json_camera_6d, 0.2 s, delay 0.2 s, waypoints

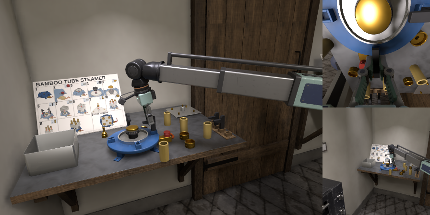R -48 56 882, 21 91 36, -32 -28 90, 12. Base. Camera 430, -5 -95 -31
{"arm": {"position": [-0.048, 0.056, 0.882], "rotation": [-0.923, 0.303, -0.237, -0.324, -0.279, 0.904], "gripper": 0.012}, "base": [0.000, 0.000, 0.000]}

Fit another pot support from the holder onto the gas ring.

{"arm": {"position": [-0.048, 0.056, 0.883], "rotation": [-0.921, 0.300, -0.248, -0.333, -0.278, 0.901], "gripper": 0.028}, "base": [0.000, 0.000, 0.000]}
